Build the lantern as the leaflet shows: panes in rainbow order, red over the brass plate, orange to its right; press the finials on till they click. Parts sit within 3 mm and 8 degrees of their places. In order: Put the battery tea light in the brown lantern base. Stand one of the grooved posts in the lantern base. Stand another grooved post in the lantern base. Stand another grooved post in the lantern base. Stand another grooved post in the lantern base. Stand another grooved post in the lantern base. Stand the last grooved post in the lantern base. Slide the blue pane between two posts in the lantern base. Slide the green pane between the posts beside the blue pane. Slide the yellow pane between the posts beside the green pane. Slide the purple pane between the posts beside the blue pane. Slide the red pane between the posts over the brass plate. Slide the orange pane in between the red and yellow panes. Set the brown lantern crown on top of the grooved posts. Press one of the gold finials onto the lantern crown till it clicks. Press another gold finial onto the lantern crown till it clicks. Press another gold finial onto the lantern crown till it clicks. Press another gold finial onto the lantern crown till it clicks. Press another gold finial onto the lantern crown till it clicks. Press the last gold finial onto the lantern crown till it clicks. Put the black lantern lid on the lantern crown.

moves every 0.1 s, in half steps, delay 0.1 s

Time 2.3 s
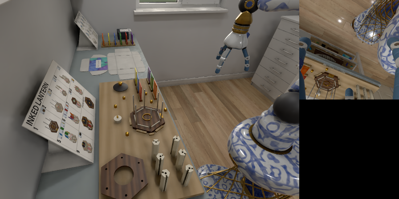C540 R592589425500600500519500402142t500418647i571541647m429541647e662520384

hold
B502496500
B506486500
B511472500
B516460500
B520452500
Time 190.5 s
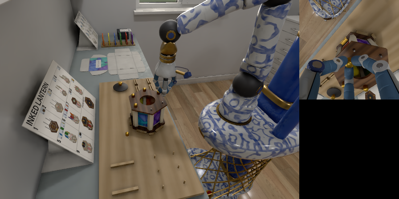C540 R519609396501600501410501457009t500488645i510507646m488507646e591511394

R500520496
hold
R500500500
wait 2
R500504500
R500510500
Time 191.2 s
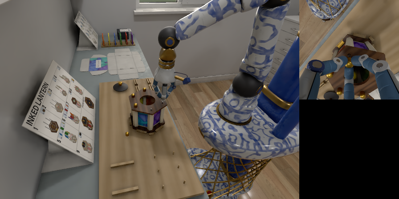C540 R519612394501600500410501457009t500488645i510507646m488507646e590512393

R502512499501500502500
R502510499
R502510499
R500512500
R500512500
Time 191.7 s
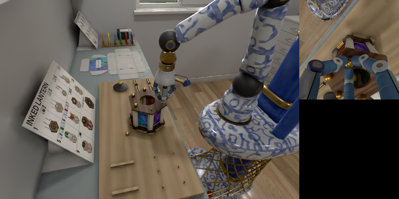C540 R519615394500600501410500457009t500488645i510507646m488507646e589512393

R500510500
hold
hold
R500500500
Ri475484480m527485479
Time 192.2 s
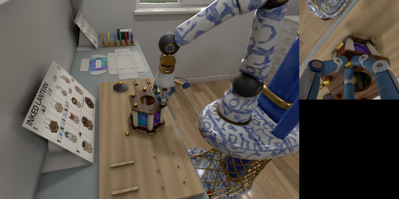C540 R519617394500600500410500457009t500488645i510507646m488507646e588512392

hold
R500510500
R500520500
R500522500
R500522500t499521487i474484479m528485479
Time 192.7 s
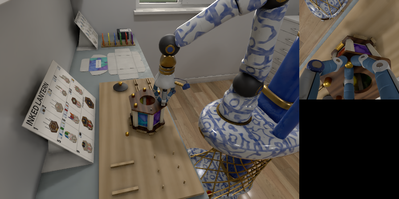C540 R519618394500600500410500457009t500488645i511506645m489507645e587512392

Rt500523485i471484477m529483477
R498516501t500525484i469483474m531482474
R498506501t500526483i468482473m532481473
R500494500i468482472m532481472
R500492500
R500494500
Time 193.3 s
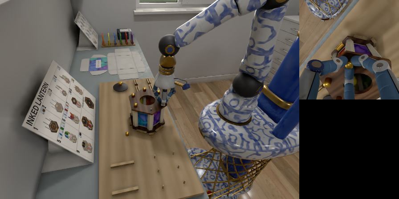C540 R519618394500600501410500457008t500489645i510506645m489507645e588512392

hold
R500496500
Rt500521487i473484479m527484479
R500498500t500508496i489493494m511493494
R500500500t500499500i500501500m500500501
Rt500499500i501500500m499501500
R500500500t500499499i501501499m499501499
